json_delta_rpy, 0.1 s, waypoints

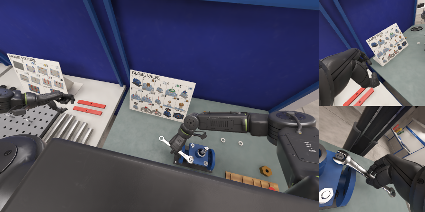R 257 -45 138, -5 4 -100, -89 46 6, 12, tips 11 27 104, 19 51 105, 4 52 105, -8 36 47, -18 35 42. L 301 482 319, 0 -40 -92, -93 33 -14, 15, tips 14 -20 90, 14 -59 92, 6 -36 62, -8 -34 55, -18 -33 50. Base. Head 13 59. Camera 117 18 794, 50 11 -86, 22 -98 0

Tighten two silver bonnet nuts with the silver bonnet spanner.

{"right": {"position": {"x": 12.3, "y": -5.8, "z": 0.0}, "rotation": {"roll": 0.0, "pitch": -0.2, "yaw": -7.9}, "grip": 0.01, "thumb": {"thumb_x": 3.6, "thumb_y": 20.4, "thumb_z": -8.0}, "index": {"index_x": -1.2, "index_y": -11.9, "index_z": -4.1}, "middle": {"middle_x": 0.0, "middle_y": -14.0, "middle_z": -6.6}, "ring": {"ring_x": -0.1, "ring_y": 0.2, "ring_z": 0.0}, "little": {"little_x": 0.6, "little_y": -0.8, "little_z": 0.7}}, "left": {"position": {"x": 0.3, "y": -0.5, "z": 0.1}, "rotation": {"roll": 0.1, "pitch": 0.0, "yaw": 0.0}, "grip": 0.19, "thumb": {"thumb_x": 0.0, "thumb_y": 0.7, "thumb_z": 0.5}, "index": {"index_x": 0.3, "index_y": -1.0, "index_z": 0.4}, "middle": {"middle_x": 0.0, "middle_y": -0.4, "middle_z": -0.2}, "ring": {"ring_x": 0.0, "ring_y": -0.1, "ring_z": 0.0}, "little": {"little_x": 0.2, "little_y": 0.0, "little_z": -0.7}}, "base": {"forward": 0.1, "left": 0.8, "turn_left": 0.0}, "head": {"pan": -0.6, "tilt": -0.1}}
